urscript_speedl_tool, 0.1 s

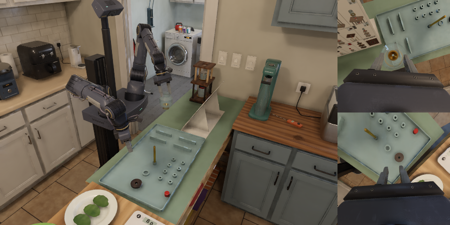R -175 720 872, 20 98 5, 27 0 -96, 31. L -6 665 1347, 24 93 -29, -77 -1 -64, 55. Base. Camera 1817, 1 51 86, 100 -2 0

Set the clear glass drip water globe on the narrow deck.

speedl(in_tool([0.000, 0.000, 0.000, 0.00, 0.00, 0.00]), a=5) # right
rq_move(184) # right
speedl(in_tool([-0.027, -0.235, -0.097, 0.14, -0.02, -0.42]), a=5) # left
rq_move(148) # left
set_base([0.000, 0.000, 0.00])
